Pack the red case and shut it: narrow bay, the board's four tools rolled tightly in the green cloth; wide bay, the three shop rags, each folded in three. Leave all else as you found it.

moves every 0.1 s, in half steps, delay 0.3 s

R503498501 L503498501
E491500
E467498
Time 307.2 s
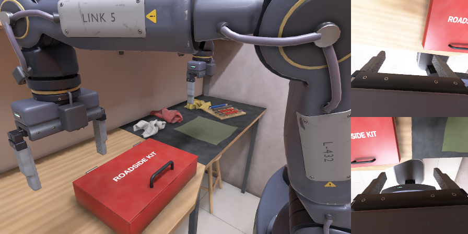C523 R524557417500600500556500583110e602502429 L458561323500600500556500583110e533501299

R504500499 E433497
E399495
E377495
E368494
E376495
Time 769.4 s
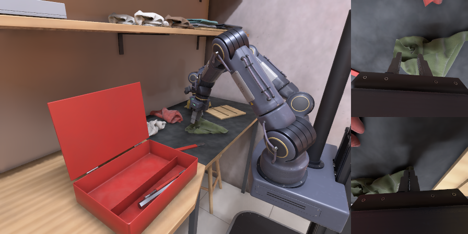C523 R544618532520597483565500576002e598527515 L531611491484598513565500576036e546512416

L502498499506484501500
L503498498511470502500
L504496499516462502500
L504496499514462500500
L503498498514462500500
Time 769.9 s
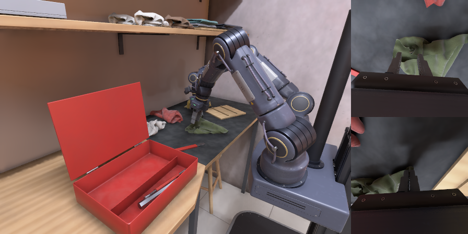C523 R544618532520597483565500576002e598527515 L531611491483597515559498581036e547512416

L502498499514464500500
L503498501516464502500
L503498501517462500500
L504496499518462498500
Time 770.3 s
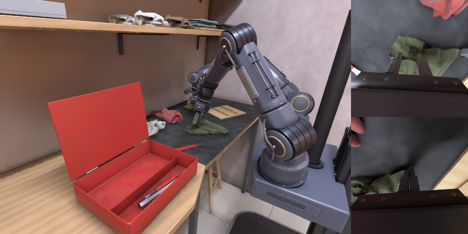C523 R544618532520597483565500576002e598527515 L531611491477596519535489593036e552509416

L503496498518464498500
L503498498518464498500
L504498499518464498500
L503498498518464498500
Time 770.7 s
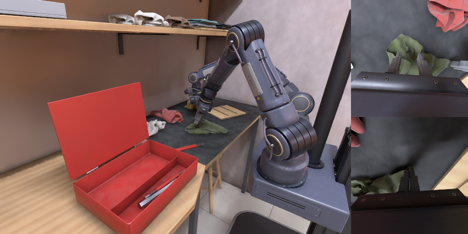C523 R544618532520597483565500576002e598527515 L532610491472593524509478597036e557506417

L503498498519466497500e529492507
L504496499519466497500
L504496499519466497500
L504498499521466495500
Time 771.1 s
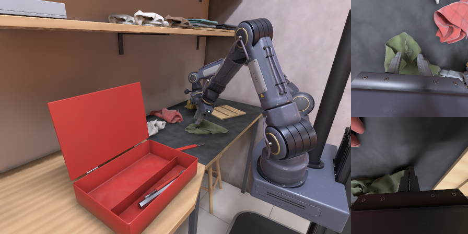C523 R544618532520597483565500576002e598527515 L532610491468591527486467593036e564504419

L503498498521466495500
L503496498521466495500e541498514
L504496499523466494500
L504498499523466494500
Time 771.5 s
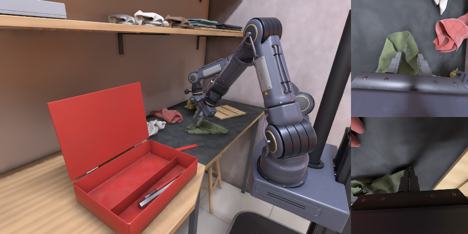C523 R544618532520597483565500576002e598527515 L533610492463587532460453579036e572502421

L504498499523470494500e564506524
L502496499515482497500
hold
L499498496500498500500
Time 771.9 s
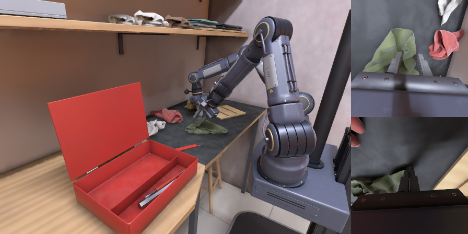C523 R544618532520597483565500576002e598527515 L533610492458583536441445559036e581502424

L501500497
L502502499500500500497
L501512502
L499524506500500500496e513518530
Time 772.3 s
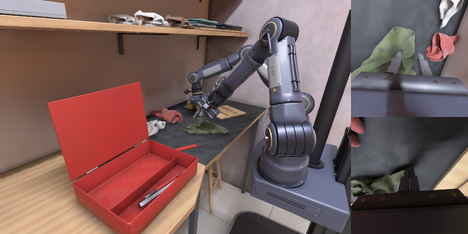C523 R544618532520597483565500576002e598527515 L533609492456582537437443553036e587503425

L498530508
L500530507
L497526507
L496524508
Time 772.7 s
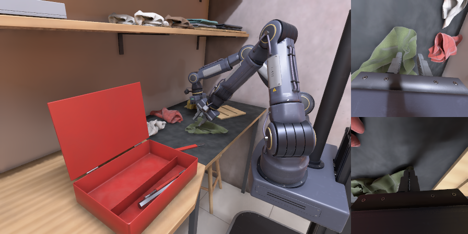C523 R544618532520597483565500576002e598527515 L533613493456582537437443553032e588504428

L492514510
L489506509
L487500509500500500497
L488500508500500500497
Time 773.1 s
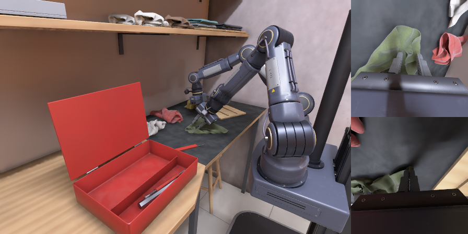C523 R544618532520597483565500576002e598527515 L532618495456582537437443553032e590509435

L493498504
L498498501
L502500496501500502493
L504502495501500502489
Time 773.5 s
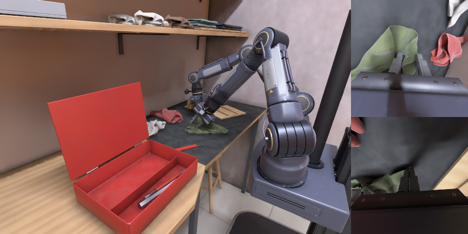C523 R544618532520597483565500576002e598527515 L530619497456582537437443553032e587510436

L507502496
L506502494500500500494
L506502494
L504504492500500500496
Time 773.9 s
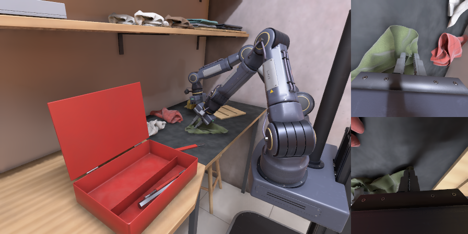C523 R544618532520597483565500576002e598527515 L530619497456582537438442553018e588510437

hold
L504502495500500500495
L505502497
L504502495
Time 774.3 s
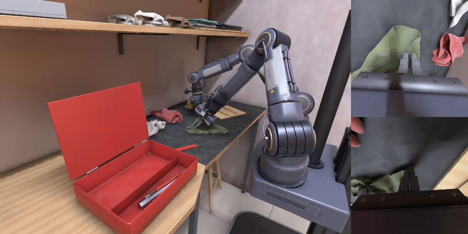C523 R544618532520597483565500576002e598527515 L531620496456582537438442553006e589511437

L502500496
hold
hold
hold
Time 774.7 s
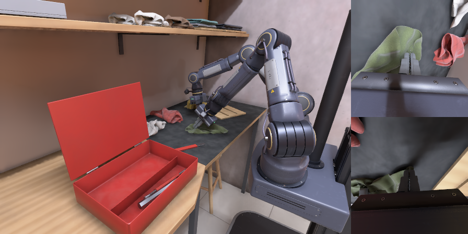C523 R544618532520597483565500576002e598527515 L532621495456582537438442553002e590511438

hold
R506486491508500509500 L493488493493500490500
R514474486518500519500 L483474490485500481500
R518466481522500526500 L475462488483500478500
R520466479521500524500 L475462488482500476500
R519466482521500524500 L475462488480500477500
R519466482520500523500 L478464488480500477500
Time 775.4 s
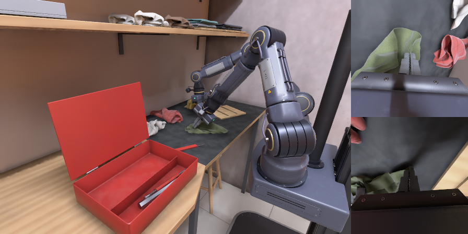C523 R545617531516598487565500576002e602521513 L531619495459585534435447555002e580508432

R520462479516500520500 L482462488483500478500
R522458478513500515500 L486460486484500480500
R525452476 L498454479487500485500
R527448475500500500500 L510450476491500489500
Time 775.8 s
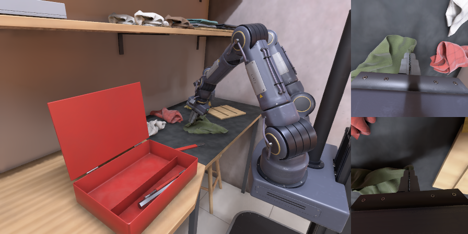C523 R549609527495600504565500576002e615508506 L525611493476595520428469562002e562507423

R527444472 L523444473496500493500
R529442471497500495500 L527442472497500495500
R529442471497500495500 L530440470495500496500
R527442472497500495500 L532440472495500496500
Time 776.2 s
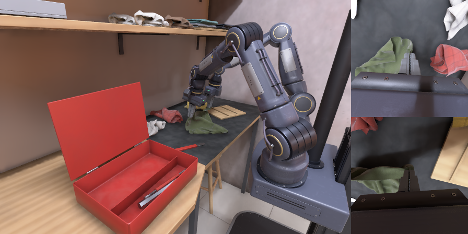C523 R554600522489599510565500576002e626501501 L524602489487599511425483564002e557507418

R529442471497500495500 L530440470495500496500
R529442471 L530442470497500495500
R529444471496500498500 L532442469497500495500
R532444472 L532442469
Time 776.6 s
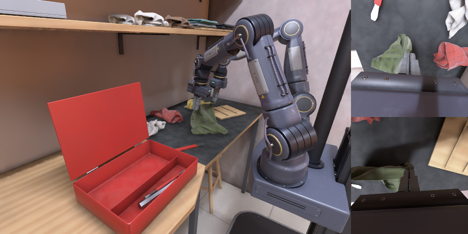C523 R560588517491599508565500576002e635498498 L530589483490599508425487564002e561501410

R532444472499500498500 L535442469
R533446470 L535442469
R532448472 L534444472
R533446470 L533444470
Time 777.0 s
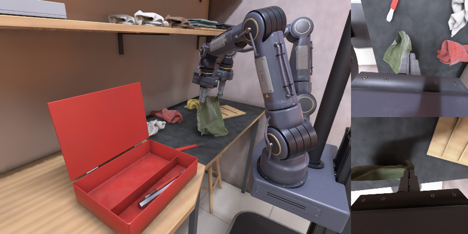C523 R566576511493600506565500576002e644496495 L536577477493600507424490565002e565498402

R532448472 L533444470
R530450473 L532448472
R519468482 L521468481
L509488492
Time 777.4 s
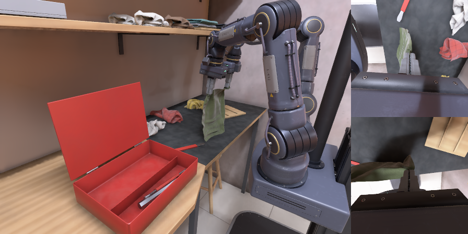C523 R572565505493600506565500576002e653496493 L543565471493600506424490565002e569495393

L502498499
hold
hold
hold
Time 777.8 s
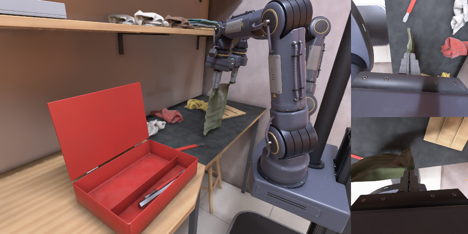C523 R577558502493600506565500576002e658496492 L548558467493600506424490565002e570494388

hold
hold
hold
hold
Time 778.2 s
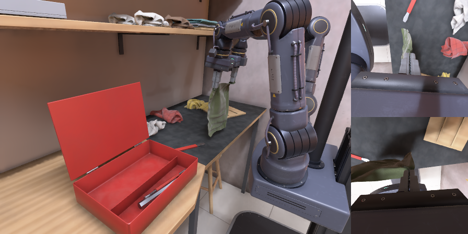C523 R576558502494600506565500576002e658496492 L548558467493600506424491565002e570494388

hold
hold
hold
hold
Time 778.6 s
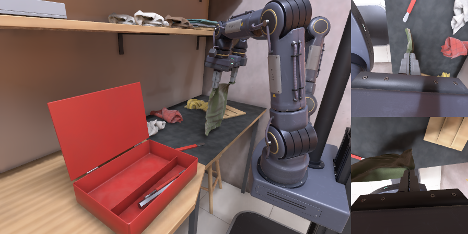C523 R576558502494600506565500576002e658496492 L548558467493600506424491565002e570494388

hold
hold
R517506489 L514506488
R529516478 L526516478
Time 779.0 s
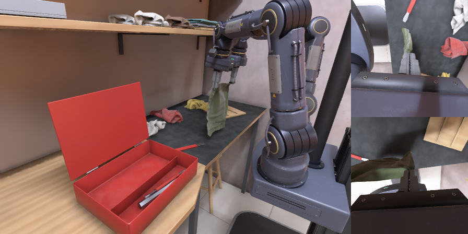C523 R576558502494600506565500576002e658496492 L548558467493600506424491565002e570494388

R536520471 L535520469
R533520473 L532520472
R525520480 L524520479
R515520487 L515520487
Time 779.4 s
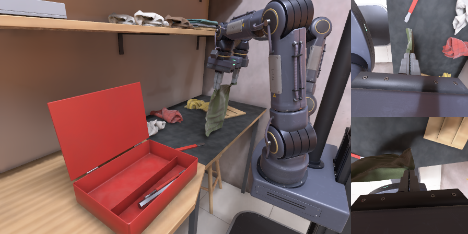C523 R579560500493600506565500576002e661496491 L550560465493600506424491565002e571494386

R503520498 L504522495
R493520504 L493522504
R485516513 L483516514
R476514518501500502500 L477512520
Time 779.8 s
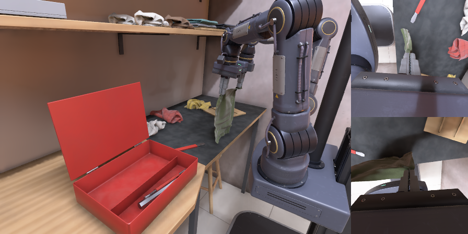C523 R584564496493600506565500576002e666497491 L555564461493600506424491565002e572494381

R474512522502500503500 L474510522501500502500
R472514523 L471514522502500503500
R472522523 L470522523
R469530526501500502500 L469530526
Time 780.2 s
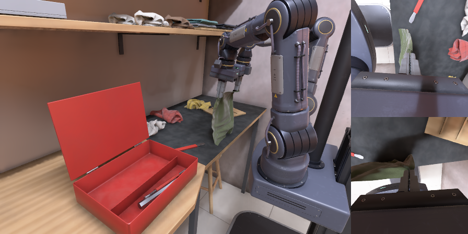C523 R581568498493600506565500576002e662496491 L552568464493600506424491565002e571494385

R467534527502500503500 L469536526501498502500
R468538528 L467538527
R470540527 L467538527504500502500
R467540527501500502500 L467538527
